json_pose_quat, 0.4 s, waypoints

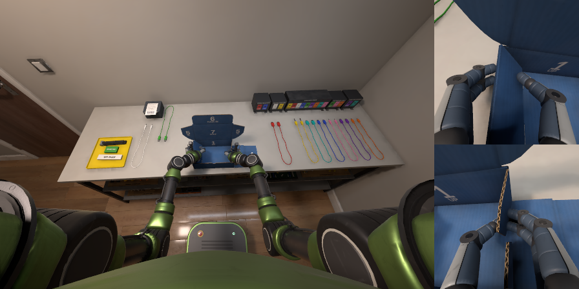R 594 -91 827, 72 12 -68, 11 -99 -6, 0, tips 0 -8 145, 12 9 147, -12 5 144. L 599 132 854, 79 0 -62, 4 -100 5, 33, tips 0 26 145, 12 -25 146, -12 -25 146. Base. Head 0 58. Camera 100 0 1696, 53 0 -85, 0 -100 0
{"right": {"position": [0.594, -0.091, 0.827], "rotation": [0.051, -0.915, -0.039, -0.398], "gripper": 0.000, "thumb": [0.000, -0.008, 0.145], "index": [0.012, 0.009, 0.147], "middle": [-0.012, 0.005, 0.144]}, "left": {"position": [0.599, 0.132, 0.854], "rotation": [0.016, 0.899, 0.029, 0.437], "gripper": 0.033, "thumb": [0.000, 0.026, 0.145], "index": [0.012, -0.025, 0.146], "middle": [-0.012, -0.025, 0.146]}, "base": [0.000, 0.000, 0.000], "head": [0.000, 1.012]}

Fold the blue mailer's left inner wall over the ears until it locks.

{"right": {"position": [0.592, -0.090, 0.822], "rotation": [0.053, -0.911, -0.040, -0.407], "thumb": [0.000, 0.009, 0.136], "index": [0.012, -0.003, 0.142], "middle": [-0.012, -0.006, 0.139]}, "left": {"position": [0.598, 0.137, 0.850], "rotation": [0.001, 0.891, 0.022, 0.454], "gripper": 0.018, "thumb": [0.000, 0.018, 0.143], "index": [0.012, -0.017, 0.144], "middle": [-0.012, -0.017, 0.145]}, "head": [0.003, 1.011]}
